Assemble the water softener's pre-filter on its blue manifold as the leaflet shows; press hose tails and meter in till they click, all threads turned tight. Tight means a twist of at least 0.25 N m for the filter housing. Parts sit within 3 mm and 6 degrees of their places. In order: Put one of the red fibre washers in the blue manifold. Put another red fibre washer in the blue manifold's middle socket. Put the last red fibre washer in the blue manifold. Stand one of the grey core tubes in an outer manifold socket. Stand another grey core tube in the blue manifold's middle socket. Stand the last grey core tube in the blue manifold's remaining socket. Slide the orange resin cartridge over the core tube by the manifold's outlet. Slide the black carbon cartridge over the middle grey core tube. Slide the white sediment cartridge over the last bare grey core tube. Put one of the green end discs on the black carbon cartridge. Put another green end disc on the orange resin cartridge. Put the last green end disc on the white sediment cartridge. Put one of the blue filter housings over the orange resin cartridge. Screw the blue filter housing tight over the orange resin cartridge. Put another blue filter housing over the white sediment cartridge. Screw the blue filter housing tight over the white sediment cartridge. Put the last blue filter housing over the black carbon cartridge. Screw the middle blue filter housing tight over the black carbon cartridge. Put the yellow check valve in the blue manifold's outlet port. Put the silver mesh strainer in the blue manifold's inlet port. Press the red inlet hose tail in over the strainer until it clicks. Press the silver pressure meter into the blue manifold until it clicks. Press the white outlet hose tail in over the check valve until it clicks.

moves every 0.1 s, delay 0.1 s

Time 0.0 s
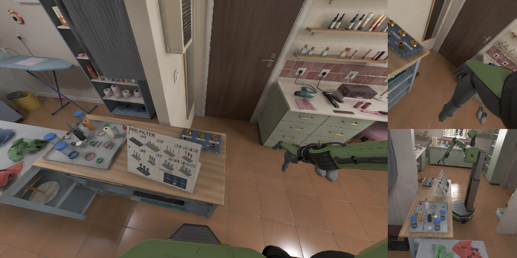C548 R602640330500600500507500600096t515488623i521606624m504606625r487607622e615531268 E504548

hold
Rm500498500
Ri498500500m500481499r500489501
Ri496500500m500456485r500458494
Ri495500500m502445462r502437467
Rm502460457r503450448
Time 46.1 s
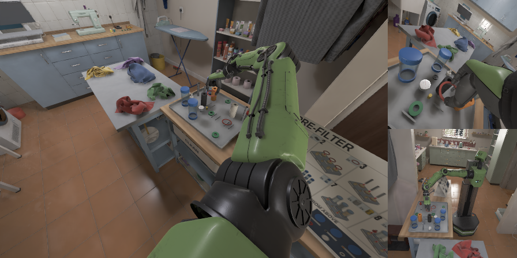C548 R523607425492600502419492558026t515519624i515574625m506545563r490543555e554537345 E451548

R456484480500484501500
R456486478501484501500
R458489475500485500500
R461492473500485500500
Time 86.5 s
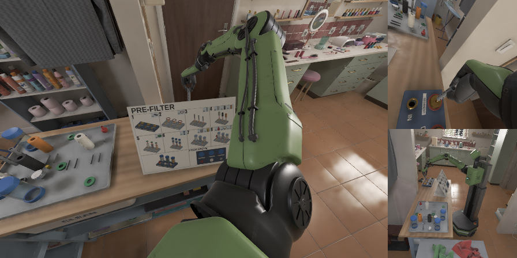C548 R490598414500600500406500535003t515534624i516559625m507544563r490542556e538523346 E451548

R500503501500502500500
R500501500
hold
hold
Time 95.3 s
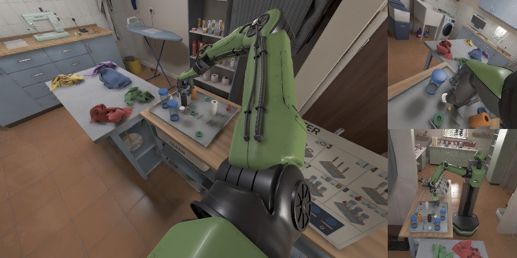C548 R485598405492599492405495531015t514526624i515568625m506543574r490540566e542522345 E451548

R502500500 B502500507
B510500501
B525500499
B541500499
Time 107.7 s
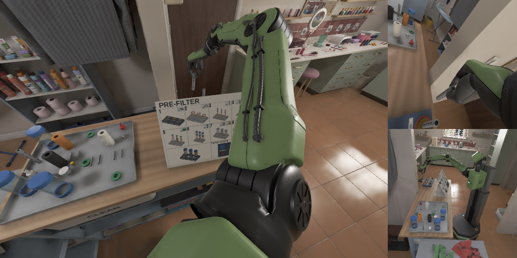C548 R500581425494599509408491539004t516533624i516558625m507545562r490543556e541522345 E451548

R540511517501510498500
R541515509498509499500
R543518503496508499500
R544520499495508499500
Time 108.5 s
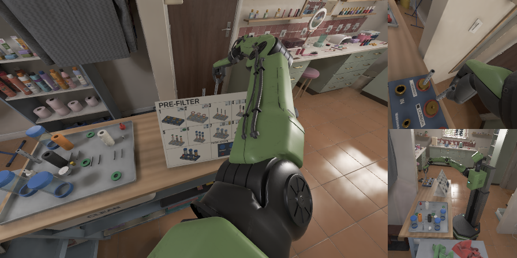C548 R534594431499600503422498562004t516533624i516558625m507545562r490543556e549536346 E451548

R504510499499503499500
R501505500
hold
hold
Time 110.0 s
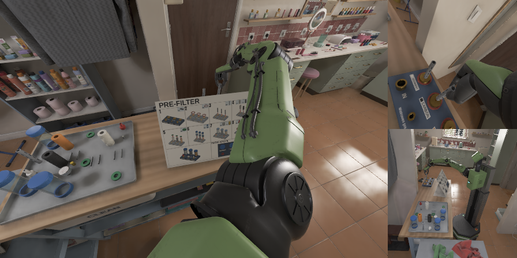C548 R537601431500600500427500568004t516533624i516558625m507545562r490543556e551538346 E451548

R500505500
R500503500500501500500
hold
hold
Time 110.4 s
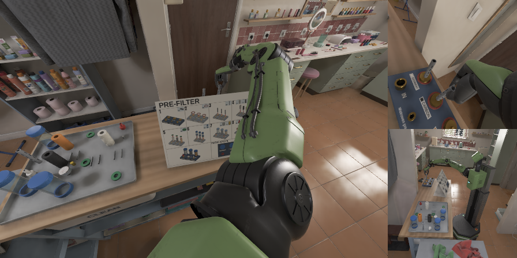C548 R537603431500600500427500569004t516533624i516558625m507545562r490543556e551539346 E451548

R500505499500501500500
R500509500500502500500
R500507500500502500500
hold
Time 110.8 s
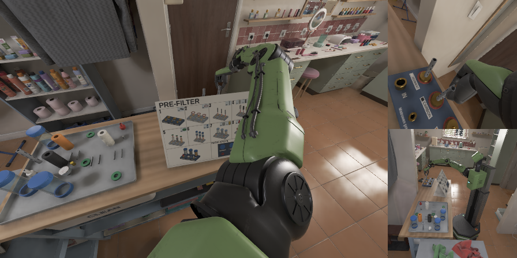C548 R537605431500600500429500570004t516533624i516558625m507545562r490543556e551539346 E451548

hold
hold
hold
Rt500509497i501492497
Rt500503499i500497499
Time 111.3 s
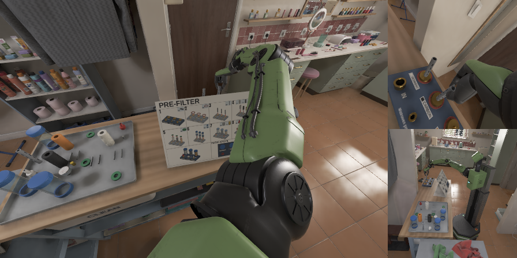C548 R537605431500600500429500571004t516533624i516558625m507545562r490543556e551539346 E451548

Rt500499500i500501500
Rt501498500i500502500
Rt501497500i500503500
Rt501496500i500504500
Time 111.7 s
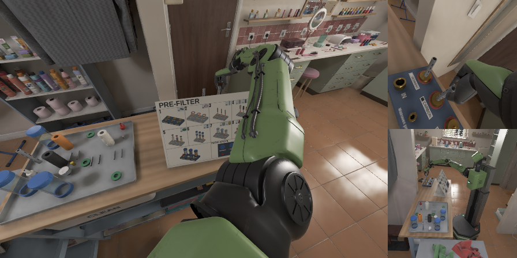C548 R537605431500600500429500571008t516530624i516561625m507545562r490543556e551539346 E451548

Rt500495500i500506500m500499505r500498504
Rt499497500i499505500m500499504r500497506
Rm500499508r500497507
Ri499502500m500500505r500499506
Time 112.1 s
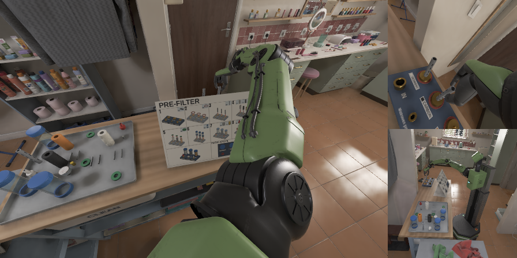C548 R537605431500600500429500571014t515526624i515567625m507544566r490541560e551539346 E451548

Rt500500501
Rm499500502r500500502
Rm499499503r500500501
Rm500500502
Rm500500502
R500498500
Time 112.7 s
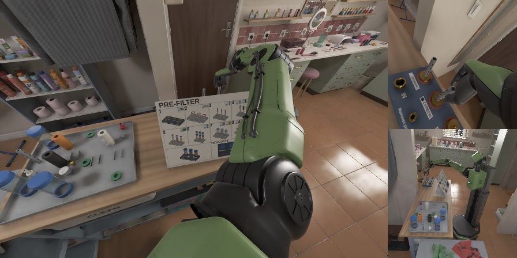C548 R537605431500600500429500571015t515526625i515568625m506543573r490540566e551539346 E451548

R500488500500497500500
R499478499500494500500
R494477498501492501500
R487483495501491501500
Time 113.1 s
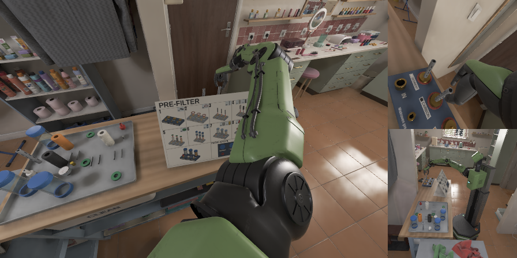C548 R536599431500600500425500567015t515526625i515568625m506543574r490540566e550537346 E451548

R475489492500489502500
R465492488500487502500
R457493484499485502500
R453495480499484502500
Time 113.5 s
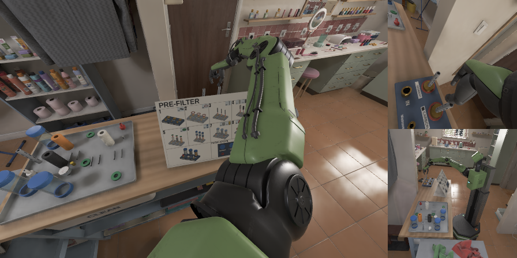C548 R525595427497600500415497553015t515526625i515568625m506543574r490540566e548533346 E451548

R453499476499484502500
R454503473499484501500
R457505470499484501500
R459505468499485501500
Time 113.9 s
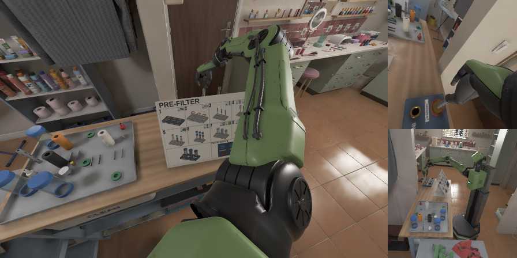C548 R505595417496600498405497531015t515526625i515568625m506543574r490540566e544527346 E451548

R467504471499487501500
R476502478500490501500
R487501487
hold
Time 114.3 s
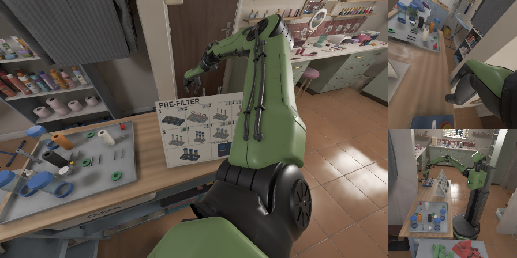C548 R492597406496600497401496515015t515526625i515568625m506543574r490540566e543524345 E451548

hold
hold
hold
hold
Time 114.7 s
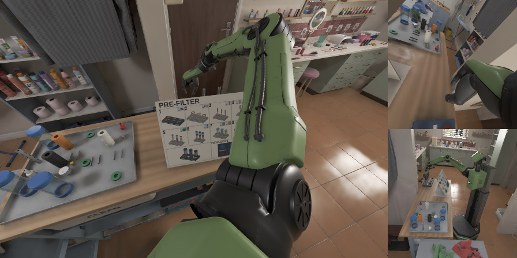C548 R492597406495600497401496515015t515526625i515568625m506543574r490540566e543524345 E451548

B500500504
B500500511
B500500521
R498500499 B500500531
B500500539
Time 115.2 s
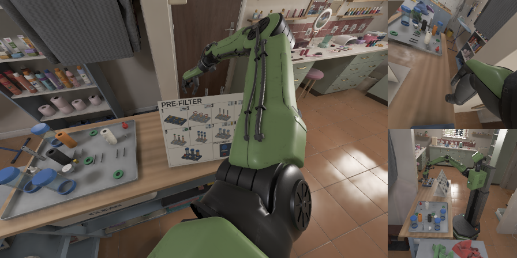C548 R492597406495600497401495515015t515526625i515568625m506543574r490540566e543524345 E451548

R498499499500499499500 B500500547
B500500554
B500500560
B500500566
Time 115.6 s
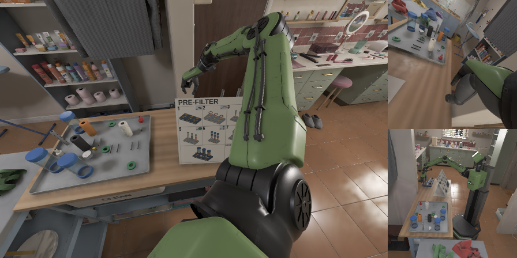C548 R491597406496600496401496514015t515526625i515568625m506543574r490540566e540523346 E451548

B500500571
R499500500 B500500576
B500500579
R499500499 B500500582
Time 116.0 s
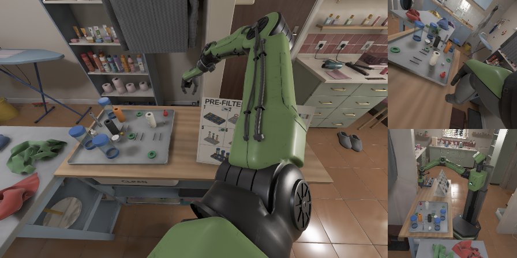C548 R491597406496600496401496514015t515526625i515568625m506543574r490540566e539523346 E451548

B500500584
B500500585
B500500584
B500500583
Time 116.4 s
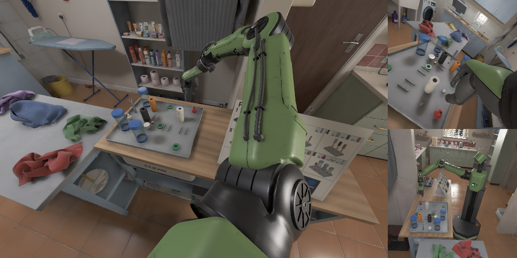C548 R491597405496600496401496514015t515526625i515568625m506543574r490540566e539523346 E451548

B500500581
B500500578
B500500575
B500500570
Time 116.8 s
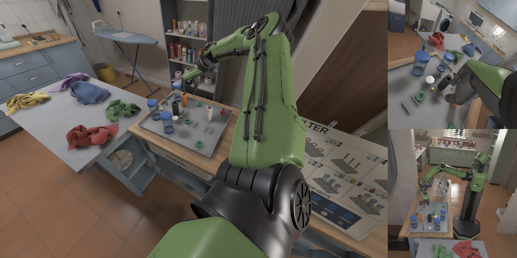C548 R491597405496600496401496514015t515526625i515568625m506543574r490540566e543523345 E451548

B500500564
B500500557
B500500550
R501499500 B500500542
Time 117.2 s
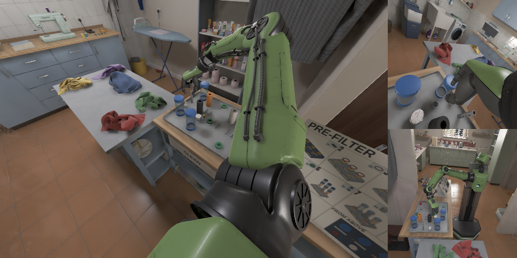C548 R491597405496600496401496514015t515526625i515568625m506543574r490540566e543523345 E451548

B500500534
R501500500 B500500526
R501500500 B500500518
R502500500 B500500509
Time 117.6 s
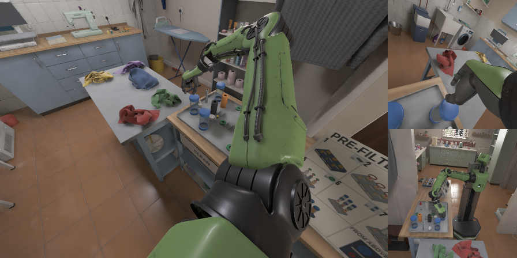C548 R492597406496600496401496514015t515526625i515568625m506543574r490540566e543523345 E451548

hold
R501500500
hold
hold
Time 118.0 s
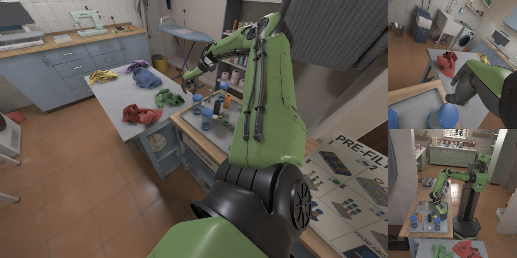C548 R492597406496600496401496514015t515526625i515568625m506543574r490540566e543524345 E451548

R508501510502503499500
R517503521504507498500
R525504530506510497500
R530504533507511497500
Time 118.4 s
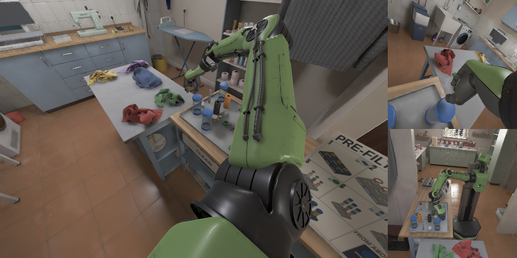C548 R495597410497600499402497518015t515526625i515568625m506543574r490540566e543525346 E451548

R533503534508512496500
R534503533509512496500
R534502533509512495500
R534500531509512495500
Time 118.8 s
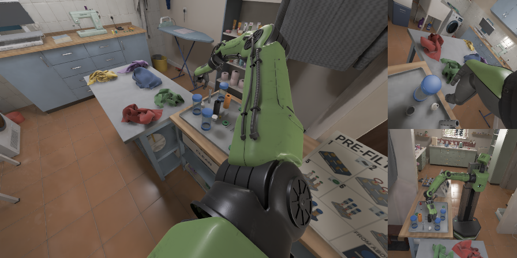C548 R511599426503599512407499536015t515526625i515568625m506543574r490540566e544531347 E451548

R529500526508510496500
R523502520507509496500
R515506513505507497500
R507509507503506498500
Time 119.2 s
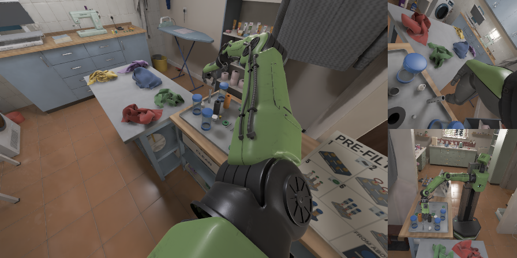C548 R522599436511597520412499548015t515526625i515568625m506543574r490540566e544533347 E451548

R502507503
R500503501
R500501500
hold
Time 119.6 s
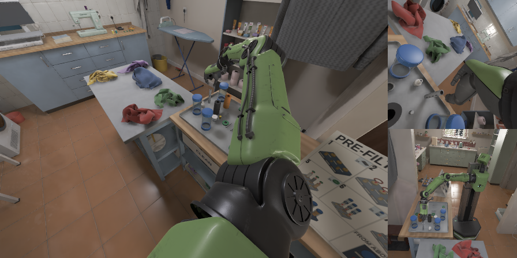C548 R524602438513597522415500553015t515526625i515568625m506543574r490540566e544534348 E451548

hold
hold
hold
R498500500
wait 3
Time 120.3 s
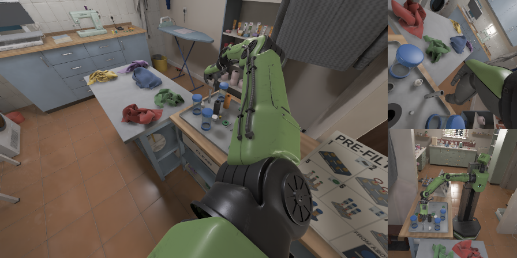C548 R524602438514597522415500553015t515526625i515568625m506543574r490540566e544534348 E451548

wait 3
R501509500500504500500
R501519500499508500500
R501523501500509500500
R499521501500509500500
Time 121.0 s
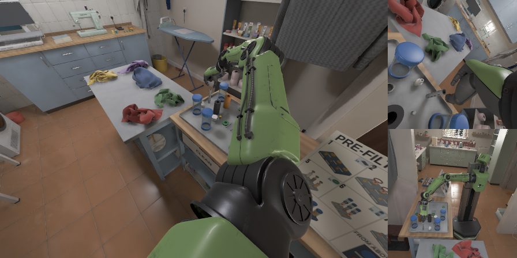C548 R524607438515597520419500559015t515526625i515568625m506543574r490540566e543536348 E451548

R500519500500509500500
R499517500500508500500
R500511500
R500504500500502500500
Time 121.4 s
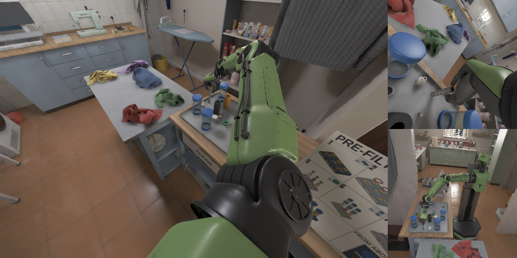C548 R524615438517597519427500568015t515526625i515568625m506543574r490540566e542537349 E451548

hold
hold
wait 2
Rt500506500i500495500
hold
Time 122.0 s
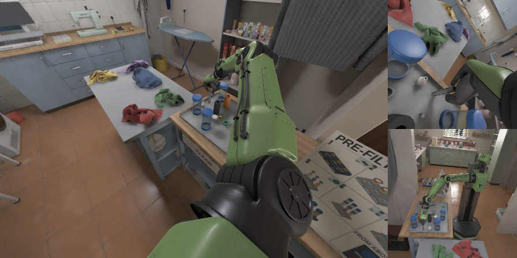C548 R524615438518597518427500569015t515526625i515568625m506543574r490540566e542538349 E451548

Rt500506500i501495500
Rt500505500i501495500
Rt500505500i501495500
Rt500505500i500495500
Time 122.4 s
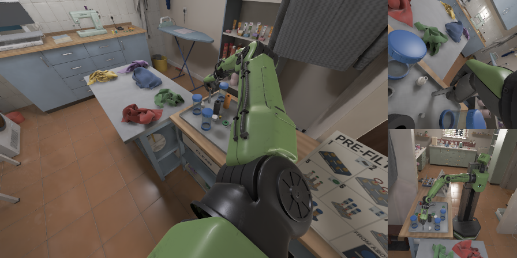C548 R524615438518597519427500569004t515533625i516562626m506543574r490540566e542538349 E451548

Rt500504499i500496499
Rt501509497i501492497m500500498r500500498
Rt501513495i502487495m500500497r500500497
Rt501513495m500500497
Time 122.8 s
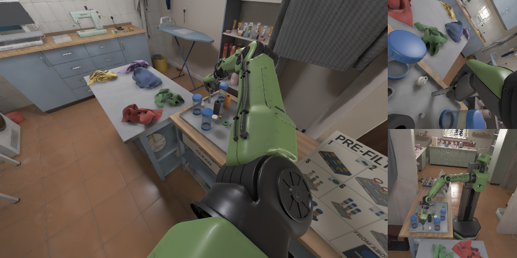C548 R524615438518597519427500569003t515534625i516561626m506543574r490540565e542538349 E451548

Rt501514495i502487496m500500497r500500497
Rm500500497r500500497
Rm500500497
Rm500500497r500501497
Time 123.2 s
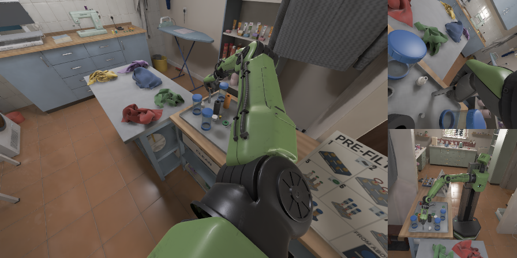C548 R524615438518597519427500569002t515535624i516561625m506543570r490540561e542538349 E451548

hold
R499494500500497500500t501513496m500500497r500501497
R498484499500493500500
R495478498500491502500m500500497r500501498
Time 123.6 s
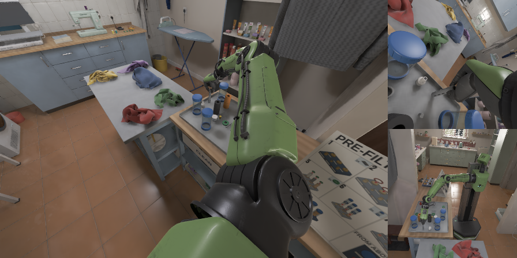C548 R524614438517597519425500567002t515535624i516561625m506544566r490541557e542537349 E451548

R489478496499493503500
R479479494497494504500
R467478491496493504500m500501499r500501500
R459477487496492505500
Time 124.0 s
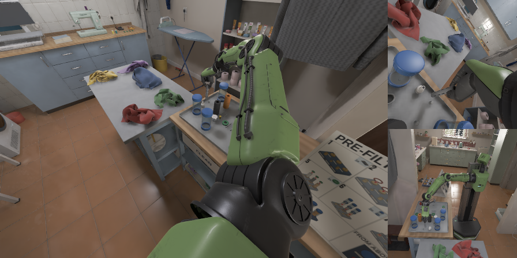C548 R517604436511598518419498558002t515535624i516561625m506544563r490542556e542534348 E451548

R457476483496492505500
R458476480496491505500
R460476477495491504500
R467480475494491504500
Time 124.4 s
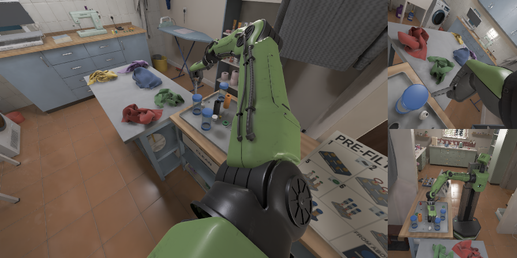C548 R499595429502599513412495548002t515535624i516561625m506545563r490543556e538527347 E451548

R476485472492491504500
R485490468490490504500
R492493464489488505500
R497495464489488505500
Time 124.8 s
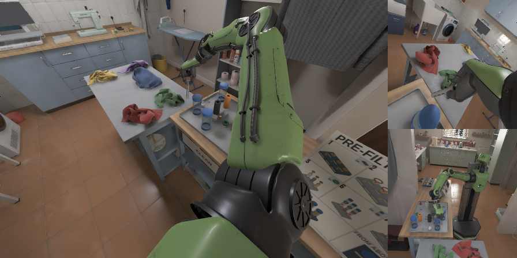C548 R489589414495600499406495533002t515535624i516561625m506545563r490543556e539521345 E451548

R499496468490489504500
R500497477492492503500
R499499488
hold
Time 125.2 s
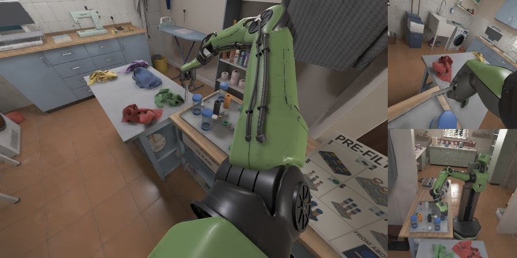C548 R489587405491599488403494523002t515535624i516561625m506545563r490543556e542520344 E451548

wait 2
B500500499
B500500494
B500500485
B500500476
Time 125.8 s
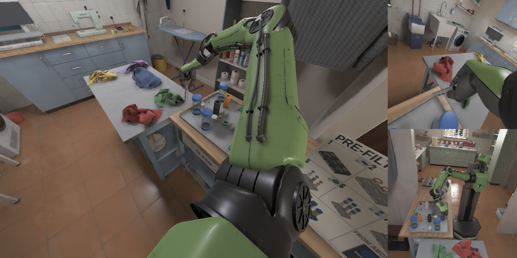C548 R489588404491599488403494523002t515535624i516561625m506545563r490543556e543520344 E451548

R502499500 B500500468
B500500461
R501500500 B500500454
R501500500 B500500447
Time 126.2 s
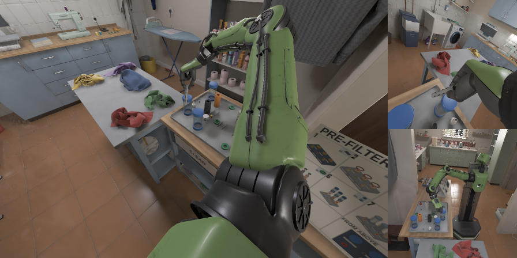C548 R489587404491599487403494523002t515535624i516561625m506545563r490543556e545520343 E451548

B500500441
B500500435
B500500430
B500500426
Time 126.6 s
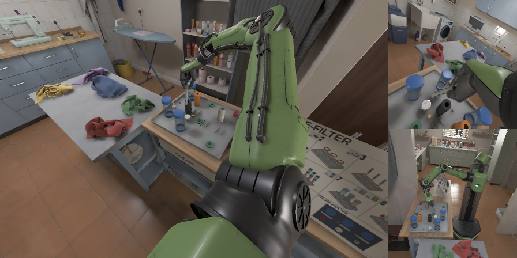C548 R489588404491599487403494523002t515535624i516561625m506545563r490543556e543521344 E451548

R501499500 B500500422
B500500420
R500500500 B500500417
Rt500513496i502486495 B500500415
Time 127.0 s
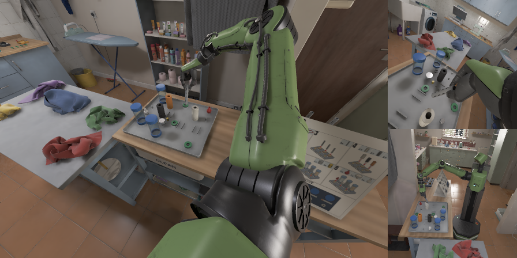C548 R489587404491599487403494523002t515535624i516561625m506545563r490543556e547521343 E451548

B500500414
B500500414
B500500415
B500500416
